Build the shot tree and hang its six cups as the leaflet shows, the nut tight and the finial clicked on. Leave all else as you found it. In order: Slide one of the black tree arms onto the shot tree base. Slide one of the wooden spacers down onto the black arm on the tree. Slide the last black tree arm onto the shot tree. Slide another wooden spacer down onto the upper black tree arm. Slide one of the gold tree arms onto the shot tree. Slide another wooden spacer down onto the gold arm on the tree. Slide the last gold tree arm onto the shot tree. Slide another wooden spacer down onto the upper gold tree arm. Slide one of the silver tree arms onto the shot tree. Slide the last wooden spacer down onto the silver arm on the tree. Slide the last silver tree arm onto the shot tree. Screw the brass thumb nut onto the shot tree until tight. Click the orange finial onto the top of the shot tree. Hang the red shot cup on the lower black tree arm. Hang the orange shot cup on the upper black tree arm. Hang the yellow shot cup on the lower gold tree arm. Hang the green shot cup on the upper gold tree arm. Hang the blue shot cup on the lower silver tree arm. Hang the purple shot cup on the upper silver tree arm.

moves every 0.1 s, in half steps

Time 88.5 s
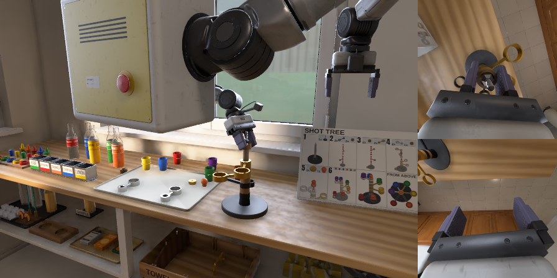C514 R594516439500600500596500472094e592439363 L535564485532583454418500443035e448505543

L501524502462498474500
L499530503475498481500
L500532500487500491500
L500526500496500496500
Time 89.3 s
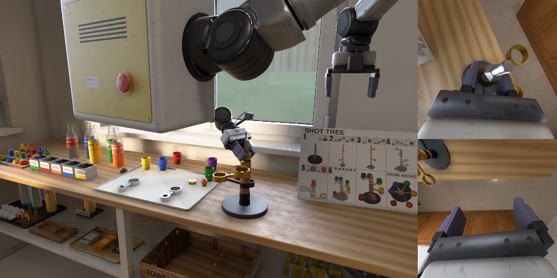C514 R594516439500600500596500472094e592439363 L534573486545563437418500443035e439522540

hold
L500500500
hold
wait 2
L495492507
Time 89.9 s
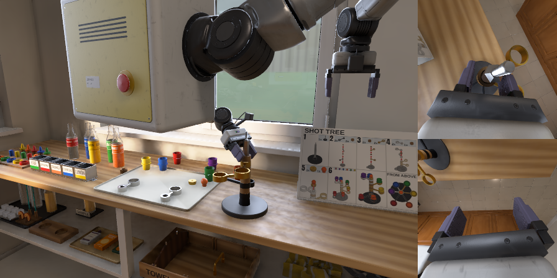C514 R594516439500600500596500472094e592439363 L534573485545563437418500443047e439522540

L487488518500498500500
L473490527501490502500
L459496529504478504503
L449508528508466507500
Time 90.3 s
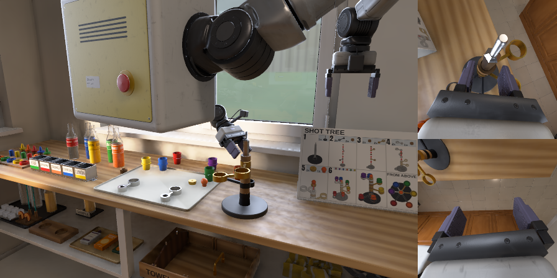C514 R594516439500600500596500472094e592439363 L531571490547564440421500438047e432519543

L445518525510458511500
L443524520508456512500
L441526516506454513500e429528493
L441532516506450513500e417564477
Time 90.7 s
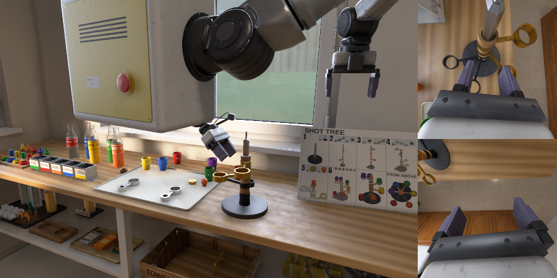C514 R594516439500600500596500472094e592439363 L517576495558572463447499415050e420516544

L435538517507444514500
L428542520507436519500
L419546522505430520500
L418548519502428521500
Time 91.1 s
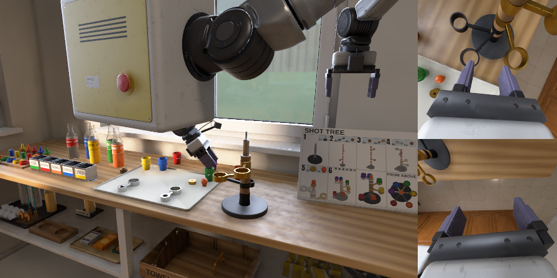C514 R594516439500600500596500472094e592439363 L502584499559581493489499401050e402530536

L416552515499428521500
L416552515497428521500
L414552512495428521500e462530468
L414552512492428520500
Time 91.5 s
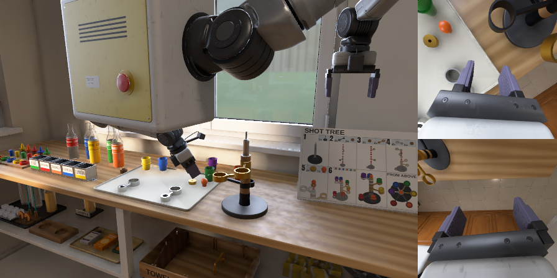C514 R594516439500600500596500472094e592439363 L484595502542589518541500409050e392539528

L413554510489430519500
L414554507486430516500
L420552506485434514500
L434548506487446511500
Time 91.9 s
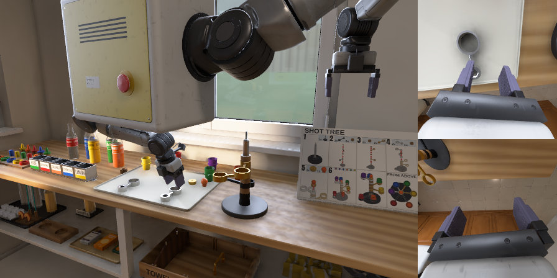C514 R594516439500600500596500472094e592439363 L468605504522594526577500436050e383543521

L453540504490460507500
L471530501493476504500e490500494
L487518500496488502500
hold
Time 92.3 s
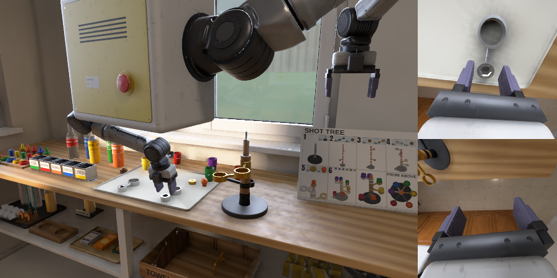C514 R594516439500600500596500472094e592439363 L459613505511597523591500458050e380543519

hold
hold
hold
hold
L500512500
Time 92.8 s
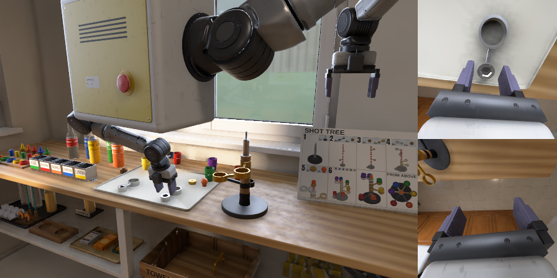C514 R594516439500600500596500472094e592439363 L459613505511597523591500458050e380543519

L501526502
L500532500
L500528500500500500485
L500520500
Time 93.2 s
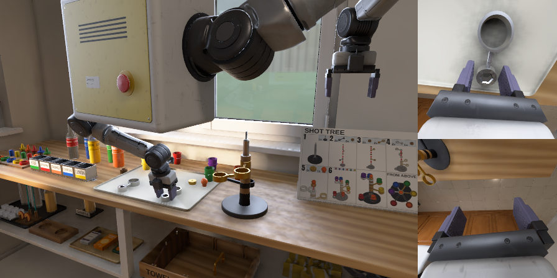C514 R594516439500600500596500472094e592439363 L459620505511597523591500458050e381545518

L500510500
hold
hold
L500500500
hold
L500500500500500500496
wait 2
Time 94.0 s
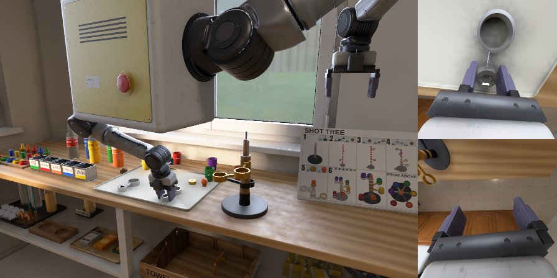C514 R594516439500600500596500472094e592439363 L459620505511597523591500458038e381546517

L502486499500502500500
L504470500500504500500
L516446501500514500500
L530424501500526500500
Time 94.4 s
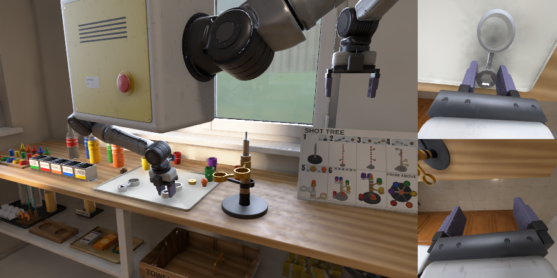C514 R594516439500600500596500472094e592439363 L459616505511597523590500456038e381544519

L547402501500540500500e525468541
L559390502500552500500e538462548
L565384501500558500500e547460550
L568384497500560500500e554460549
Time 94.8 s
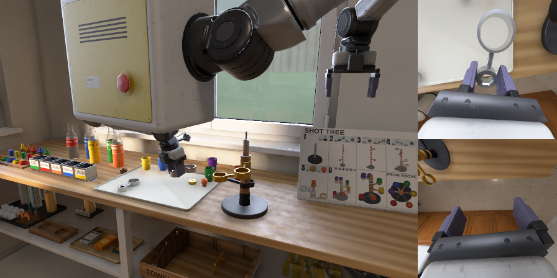C514 R594516439500600500596500472094e592439363 L471592505519597517568500426038e388537528

L572386496500562500500e563458551
L572386496500562500500
L572388493500562500500
L575388489499562498500
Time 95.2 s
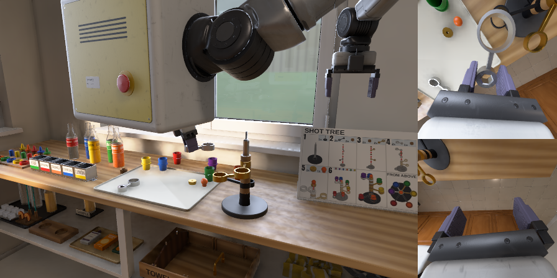C514 R594516439500600500596500472094e592439363 L486567503524597508528500404038e403527538

L579392483499564498500
L581398475500564500500
L592416465500564500500
L606436458500566500500
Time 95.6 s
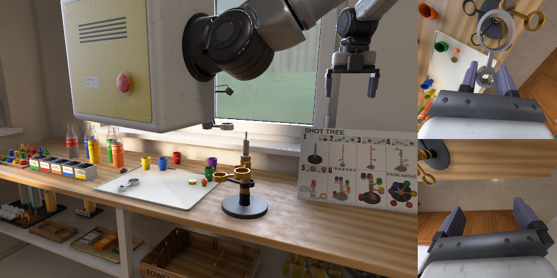C514 R594516439500600500596500472094e592439363 L504546498525597495481500402038e425517544

L615464454499566498500
L616486455499562498500
L601506461499552498500
L582516468499540498500
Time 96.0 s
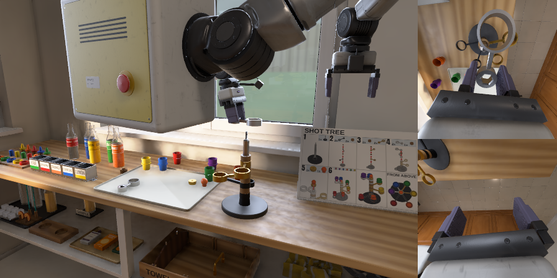C514 R594516439500600500596500472094e592439363 L527542489521597484440500420038e451514540

L553524480500526500500
L527524491500514500500
L508516498
hold
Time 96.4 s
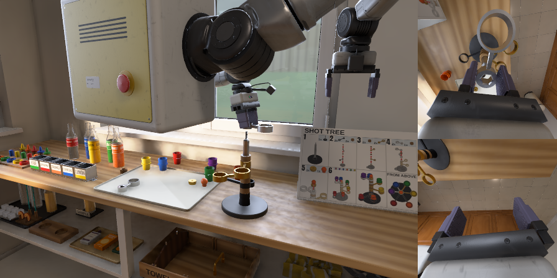C514 R594516439500600500596500472094e592439363 L535546486518597482430499428038e458515536

hold
hold
L501512502
L500524500500502500500
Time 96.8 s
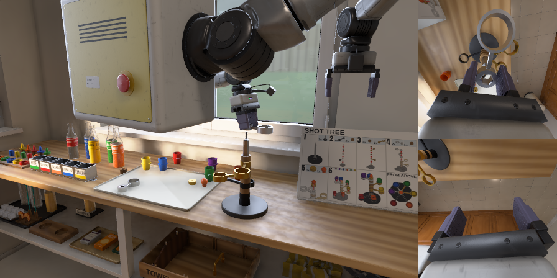C514 R594516439500600500596500472094e592439363 L535548486518597482430500428038e458516536

L500532500
L500536500e495512498
L500538500
L500538500
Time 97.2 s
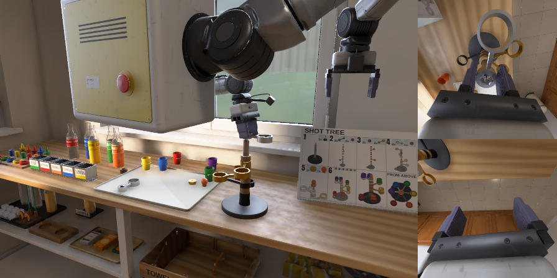C514 R594516439500600500596500472094e592439363 L535555486518597481430499429038e457519536

L500536500497500495500
L500532500490500489500
L500532500480500479500
L500526500472500471500
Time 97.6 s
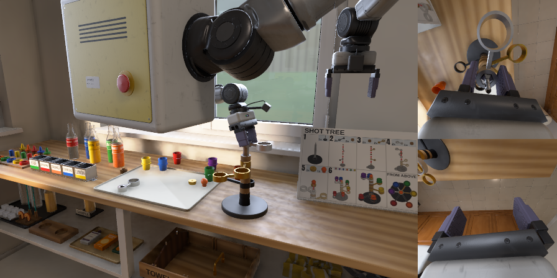C514 R594516439500600500596500472094e592439363 L535562486529592472430500429038e451526535

L500518500468500467500
L500512500468500467500
L500512500471498468500
L500516500473498473500
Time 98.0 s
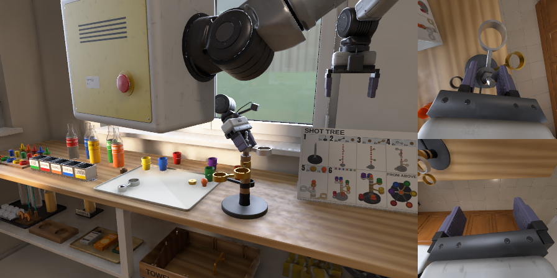C514 R594516439500600500596500472094e592439363 L535565486546577455430500429038e437536533

L500518500482500482500
L500516500491500491512
L500510500
hold
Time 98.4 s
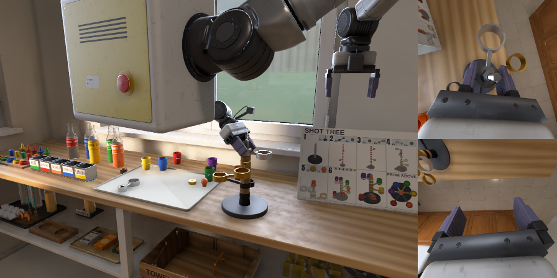C514 R594516439500600500596500472094e592439363 L535568486552568449430500429038e432541531

hold
hold
hold
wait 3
L495494507
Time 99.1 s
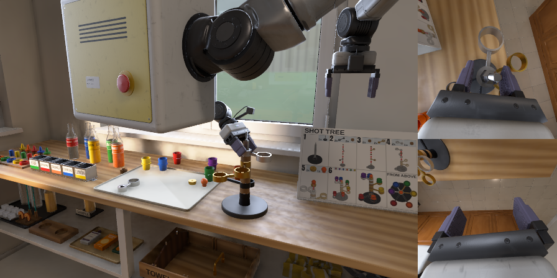C514 R594516439500600500596500472094e592439363 L535568486552568449430500429050e432541531

L485488514
L470488526501492502500
L456494538504480503500
L436504552504466504500
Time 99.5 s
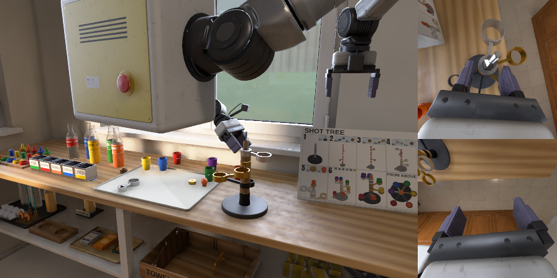C514 R594516439500600500596500472094e592439363 L529566491555569453435500424050e425539533

L419514563504454507496
L408522571504444509500
L403526575504438509500
L400530577503436510500
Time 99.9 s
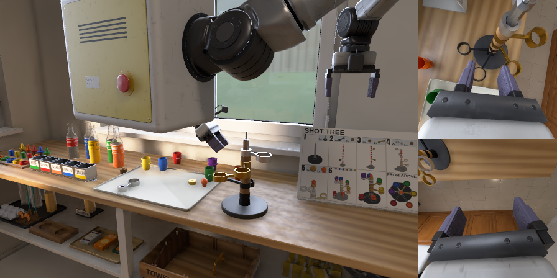C514 R594516439500600500596500472094e592439363 L511570506564574479469500405046e401538532

L397532576502434513500
L396534574500434513500
L396534574499434512500
L394536575497432513500
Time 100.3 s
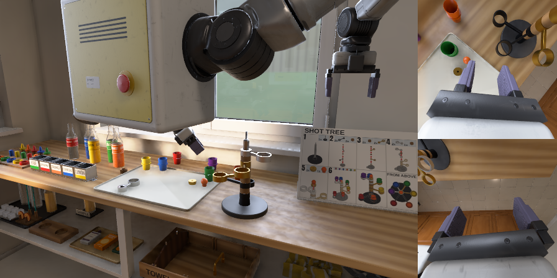C514 R594516439500600500596500472094e592439363 L491576520561579506511500401046e380535525

L395536572497432513500e434472475
L395536572495432512500
L393536573494432510500
L390538571492432511500
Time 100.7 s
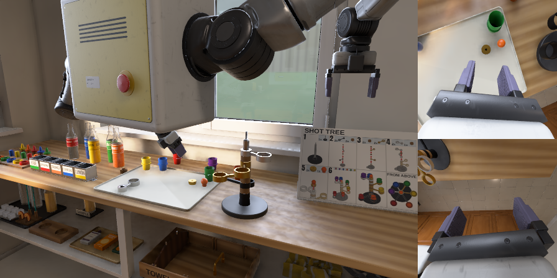C514 R594516439500600500596500472094e592439363 L469583536545584531557500418046e367529520

L391538568491432509500
L393536567490432507500
L393536567490432507500
L393538567489432505500
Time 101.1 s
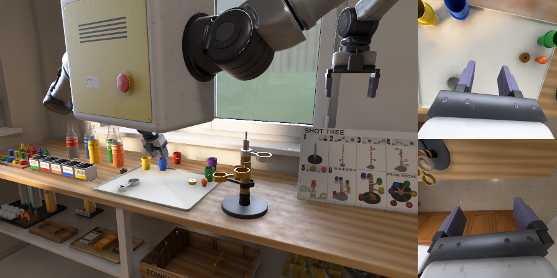C514 R594516439500600500596500472094e592439363 L446591550521589541589499455046e360523517

L393538564488432504500
L394538562487432502500e491484500
L394538562487432502500
L395538563488432499500
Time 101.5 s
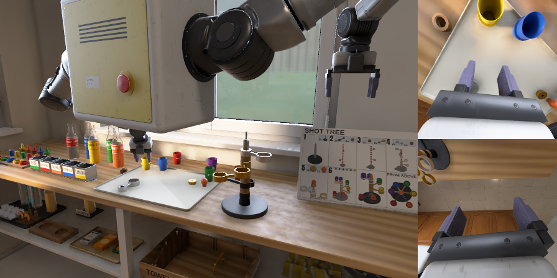C514 R594516439500600500596500472094e592439363 L423600564499592538600500504046e357520516

L398538560489434496500
L401538556489436496500
L409536554491440496500
L425532546494450496500
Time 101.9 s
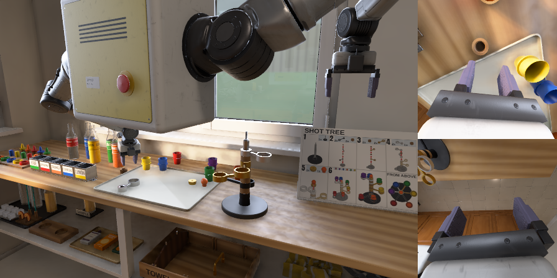C514 R594516439500600500596500472094e592439363 L399609579484596524584500555046e359523516

L443530533495462498500
L465524520496476497500
L483518511499488498500
L492508506
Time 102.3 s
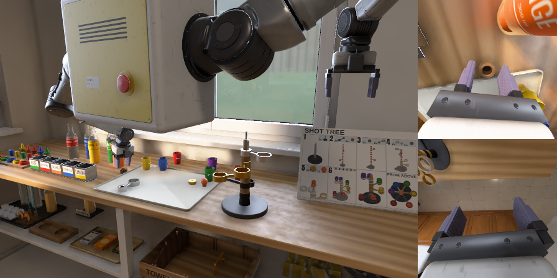C514 R594516439500600500596500472094e592439363 L391614584482597518571500571046e361527517

hold
hold
L502500499
hold
hold
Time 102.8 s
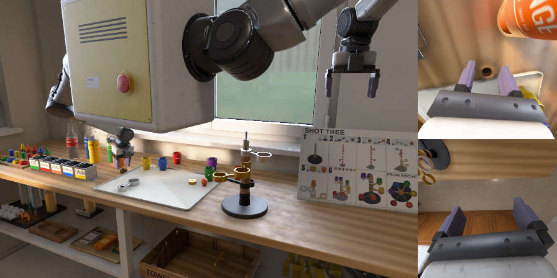C514 R594516439500600500596500472094e592439363 L390614584482597518571500571046e362527517

L502512499
L503524501
L503532501
L501528502500500500487
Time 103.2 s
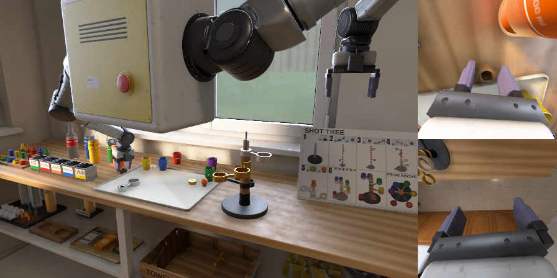C514 R594516439500600500596500472094e592439363 L391619584482597518571500571046e364531516

L500520500
L500510500
hold
hold
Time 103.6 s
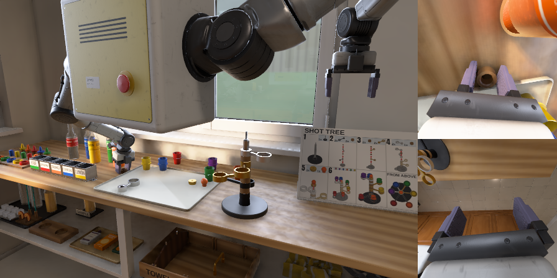C514 R594516439500600500596500472094e592439363 L391621584482597518571500571040e365533516

hold
hold
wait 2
L500486500
L502470499
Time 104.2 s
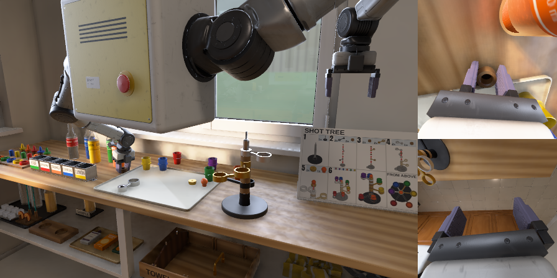C514 R594516439500600500596500472094e592439363 L391620584482597518571500571035e365532516

L505442493
L517422480500502500500e464438504
L539414456500508500500
L561420434500512500500
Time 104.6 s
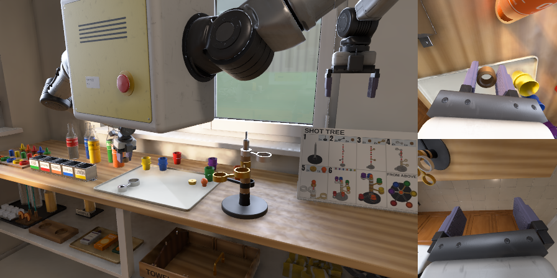C514 R594516439500600500596500472094e592439363 L397603578482596520573500568035e358520517

L576436415498512501500
L585446411498512501500
L590452411497514499500
L593456413499516498500
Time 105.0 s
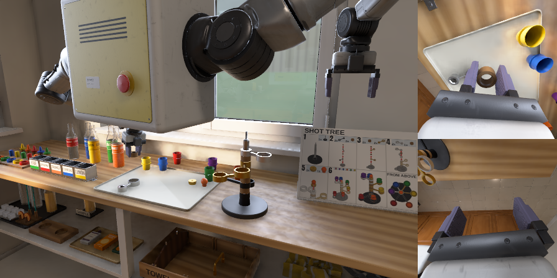C514 R594516439500600500596500472094e592439363 L414592559484597521580500560035e354514516

L597458416500516500500
L598456420500514500500
L600454423499514498500
L602456427497514499500e556562519
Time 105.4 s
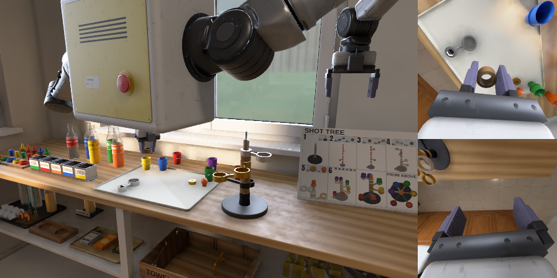C514 R594516439500600500596500472094e592439363 L435582542487597522586500551035e360523518

L603458429498514501500
L606456429500514500500
L606456429500516500500e603566527
L605456432500516500500e614534544
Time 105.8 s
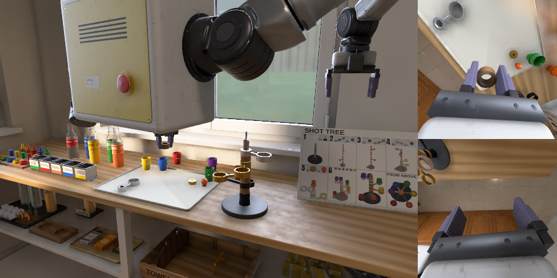C514 R594516439500600500596500472094e592439363 L454574529489597523590500543035e378538523

L607454433500514500500e628502559
L607454436500514500500e637480564
L607456438498514501500e644466560
L608456439497514499500e651448552
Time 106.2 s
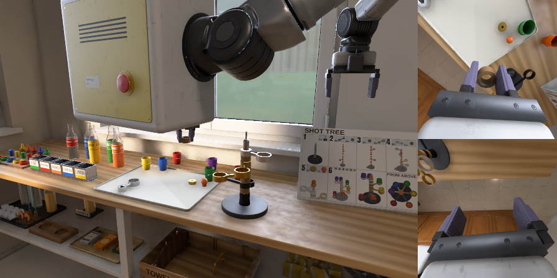C514 R594516439500600500596500472094e592439363 L480563513491596525595500532035e407535535

L611454440497514499500e653432542
L612454442498514501500e655414532
L614456446500514500500e650402519
L616456451499514498500e643386505
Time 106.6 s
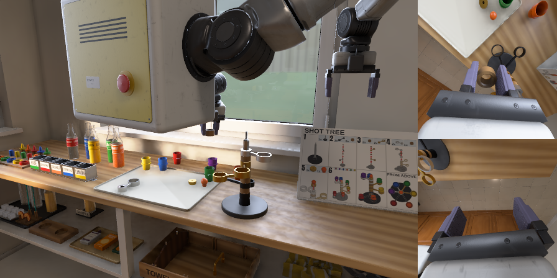C514 R594516439500600500596500472094e592439363 L503554501494596526598500521035e440518541

L618458455497514499500e631380490
L618458459497514499500e618408472
L606468465497514499500e597454461
L588480470497512499500e572480464
